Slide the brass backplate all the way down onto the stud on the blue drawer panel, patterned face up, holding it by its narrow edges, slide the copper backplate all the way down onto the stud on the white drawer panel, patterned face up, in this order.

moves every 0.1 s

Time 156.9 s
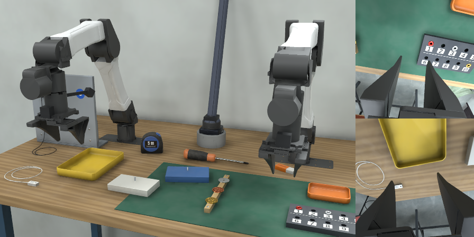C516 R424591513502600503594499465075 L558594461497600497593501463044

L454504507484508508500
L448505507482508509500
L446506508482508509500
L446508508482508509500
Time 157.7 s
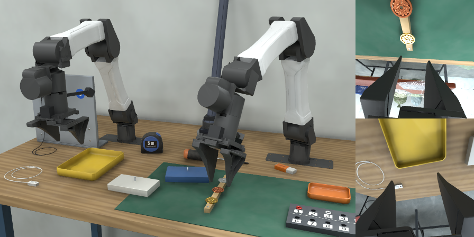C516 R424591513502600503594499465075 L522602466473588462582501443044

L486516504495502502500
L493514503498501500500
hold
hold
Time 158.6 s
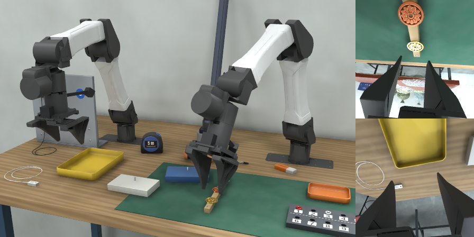C516 R424591513502600503594499465075 L519608467471587459581500442044

L499520502501499499500
L500518502
L500514502
L500512503
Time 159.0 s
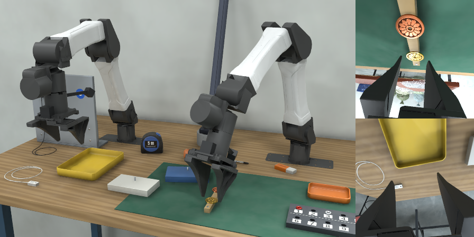C516 R424591513502600503594499465075 L518612467471587460581500442044

L500510502
hold
hold
hold
L501504502501500499481
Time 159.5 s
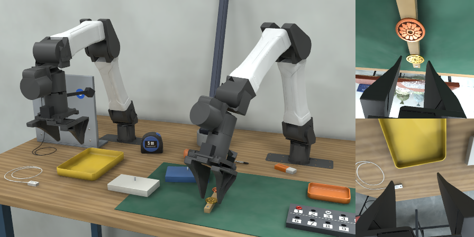C516 R424591513502600503594499465075 L518613467471587460581500442044

L500503502
L500503502
hold
hold
L499493501500500500495
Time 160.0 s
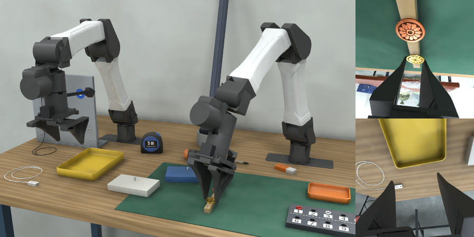C516 R424591513502600503594499465075 L518613467471587460581500442029

L499483502499500501500
L497476506499501501500
L493472513498504502500
L488472524498510503500
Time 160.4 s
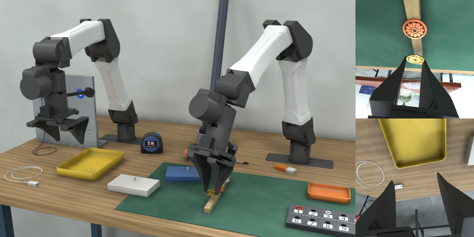C516 R424591513502600503594499465075 L518608471470587462579500439029

L486476533499516502500
L485482540500520502500
L487489543500520500500
L488493546500521500500
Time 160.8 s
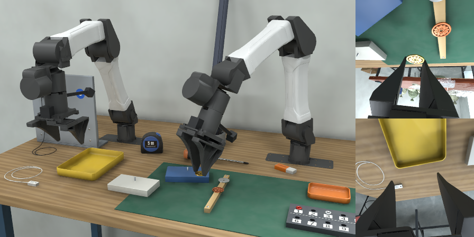C516 R424591513502600503594499465075 L511602485460586469563501422029

L488495547500521500500
L487496546500521501500
L486497542500520501500
L487499537500518501500
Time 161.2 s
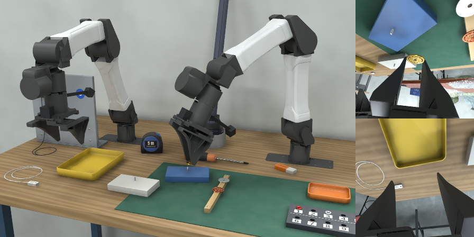C516 R424591513502600503594499465075 L506601501452586480541502409029

L490502530500514501500
L495509521500508500500
L498513513500504499500
L499511507500502499500
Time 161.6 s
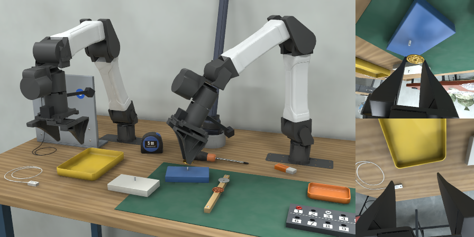C516 R424591513502600503594499465075 L504603507451586485532501405029

hold
hold
hold
L501510504
L501512507500502499500
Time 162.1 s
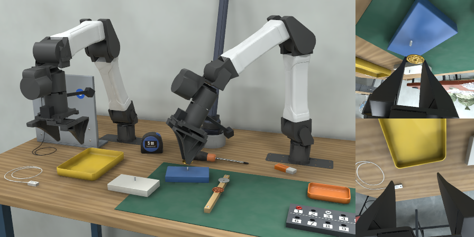C516 R424591513502600503594499465075 L504604508451586485532502405029

L501513508
L501512507500502499500
L501511506
L501509505500501499500
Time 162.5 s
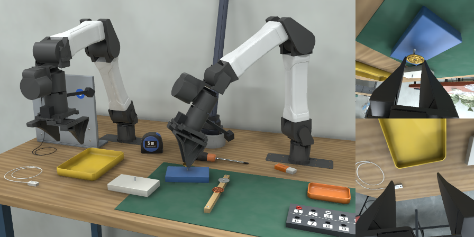C516 R424591513502600503594499465075 L504607510451586486530502405029

L500508504
L500508503
hold
hold
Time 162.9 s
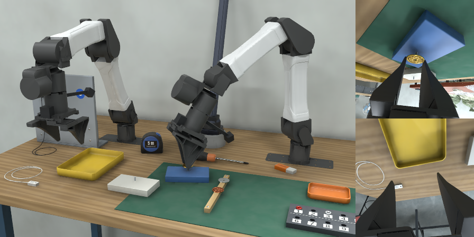C516 R424591513502600503594499465075 L504608511451586486529502404029

hold
L501505500
L502505500
hold
L500505501500500499500
L500504499
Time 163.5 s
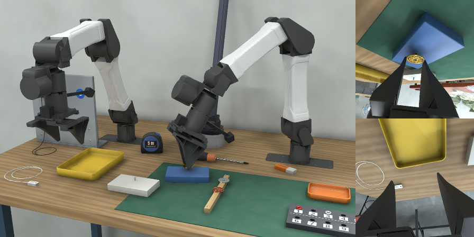C516 R424591513502600503593499465075 L504608511451586487529502404029

L501504496500499499500
L501505497500499498500
L501507498
L501509499501499497500
L502512498
L503512498501499496500
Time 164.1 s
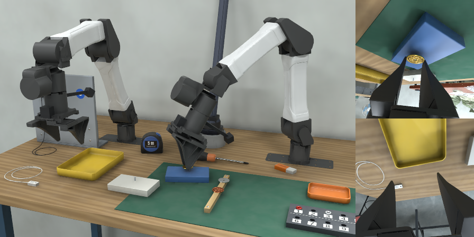C516 R424591513502600503593499465075 L504610510452587487530502405029

hold
hold
L502505499501499498515
hold
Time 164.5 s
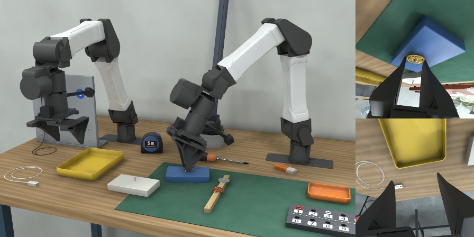C516 R424591513502600503593499465075 L504611510453587487530502405039

L503505499
hold
L503505499500499498500
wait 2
L501494498500499500500
L500484497499499501500
L501476494499498501500
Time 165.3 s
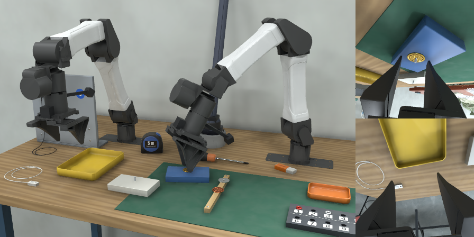C516 R424591513502600503594499465075 L505610511453588487530502405044

L502470490499495502500
L506470481499489503500
L513474473498483503500
L520483469499479501500
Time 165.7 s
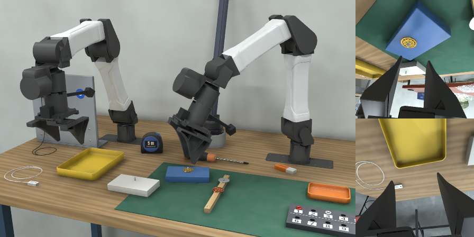C516 R424591513502600503593499465075 L508602505455587482540502409044

L523490468499479500500
L522495466499479501500
L520498465499478502500
L522506467500478500500
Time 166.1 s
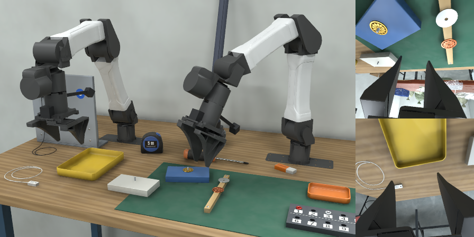C516 R424591513502600503593499465075 L515600493461587470563502422044

L523514471501479498500
L521518475501481498500
L517519479501485498500
L512517487
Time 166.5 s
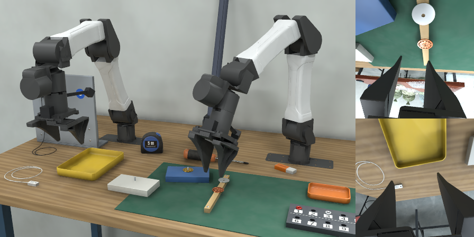C516 R424591513502600503593499465075 L522604483469587462579501439044

L507514493
hold
L503507498
hold
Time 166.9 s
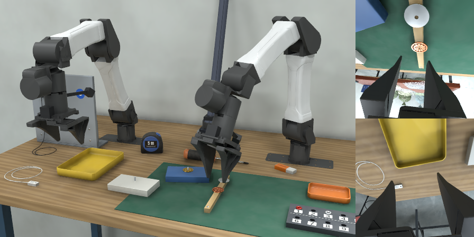C516 R424591513502600503594499465075 L523607482470588462581501441044

hold
L504509499
L504513498500499499500
L505516497
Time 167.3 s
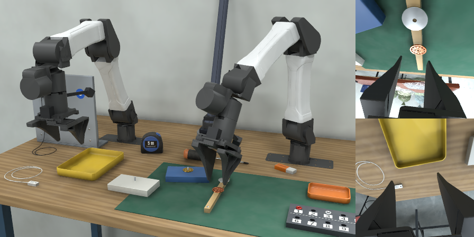C516 R424591513502600503593499465075 L523609482471588462581501441044

L504517496499499499500
L504515497
L503514498499499499500
L503512499
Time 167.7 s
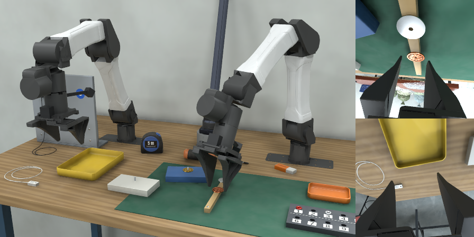C516 R424591513502600503594499465075 L524613481471587460581501442044

L503510500
hold
hold
hold
L502504500500499499481
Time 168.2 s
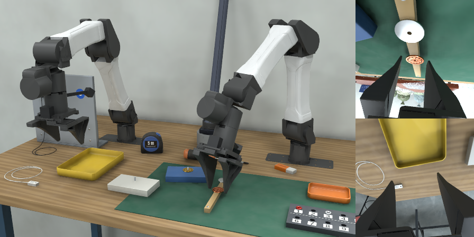C516 R424591513502600503593499465075 L524613481471587460581501442044

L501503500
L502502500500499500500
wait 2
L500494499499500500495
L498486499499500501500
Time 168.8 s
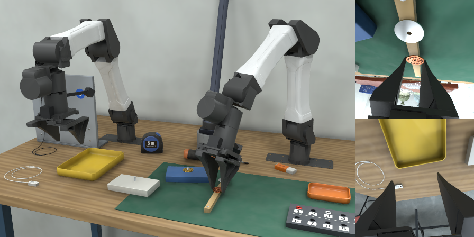C516 R424591513502600503594499465075 L524613481471587460581500442029

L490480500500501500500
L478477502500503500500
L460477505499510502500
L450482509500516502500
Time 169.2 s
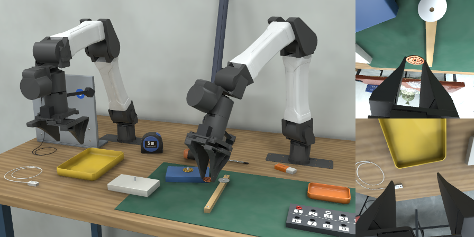C516 R424591513502600503594499465075 L515605483467587463576501435030

L445488511501519500500
L444491512501519500500
L443494513501519500500
L442496513501520500500
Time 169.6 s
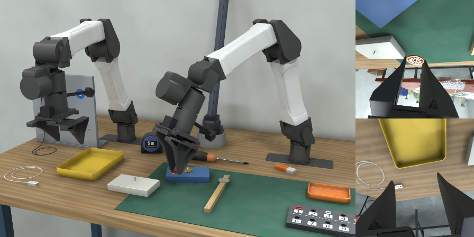C516 R424591513502600503593499465075 L494602487458587472559502419029

L441498512500520500500
L443501512500520501500
L452504512501517500500
L461508510501514500500
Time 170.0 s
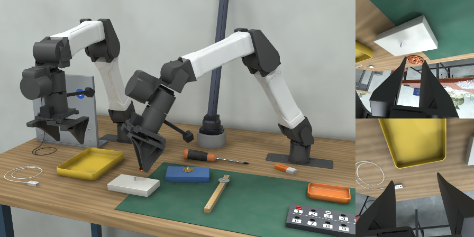C516 R424591513502600503593499465075 L474601490452586482540503408029

L471509507
L480510505500504500500
hold
L494505503
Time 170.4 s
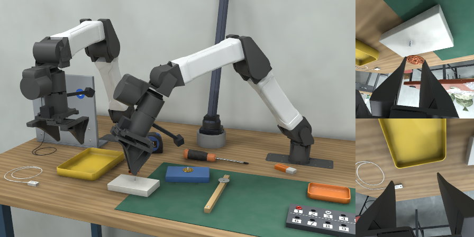C516 R424591513502600503593499465075 L468603491451586484536503407029

hold
hold
L498502505
L498502507499502501500
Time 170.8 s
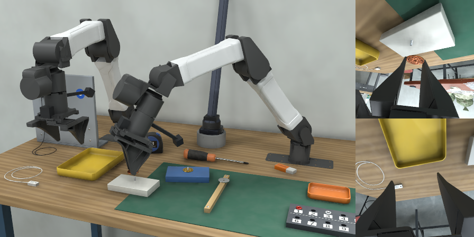C516 R424591513502600503594499465075 L468603492450585484535503406029

L498504509
L500504509500502501500
L500500508
L499497506
